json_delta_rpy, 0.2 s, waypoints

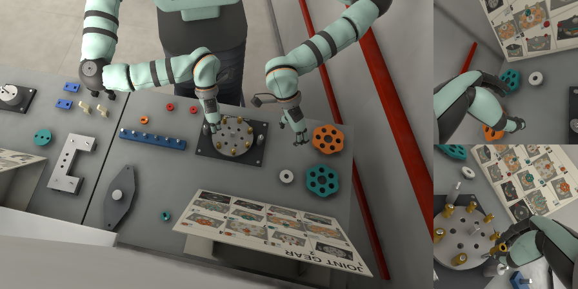R 461 -8 86, 0 0 -100, 100 0 0, 9, tips 13 27 104, 20 49 105, 5 48 105. L 538 204 120, 0 0 -100, -87 -50 0, 51, tips 13 -7 105, 20 -71 106, 5 -71 105. Base. Camera 851 -31 924, -36 2 -93, 14 99 -3

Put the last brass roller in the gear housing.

{"right": {"position": {"x": 1.7, "y": -0.4, "z": -5.5}, "rotation": {"roll": 1.5, "pitch": 0.4, "yaw": 0.0}, "grip": 0.00, "thumb": {"thumb_x": 0.7, "thumb_y": 8.3, "thumb_z": -2.3}, "index": {"index_x": -1.0, "index_y": -5.1, "index_z": -1.8}, "middle": {"middle_x": -0.4, "middle_y": -3.1, "middle_z": -1.1}}, "left": {"position": {"x": 0.1, "y": -0.4, "z": -0.3}, "rotation": {"roll": 0.2, "pitch": -0.1, "yaw": -0.5}, "thumb": {"thumb_x": 0.1, "thumb_y": 0.3, "thumb_z": 0.0}, "index": {"index_x": 0.0, "index_y": -0.2, "index_z": 0.0}, "middle": {"middle_x": 0.0, "middle_y": -0.1, "middle_z": 0.0}}, "base": {"forward": -0.6, "left": -0.1, "turn_left": 0.0}}
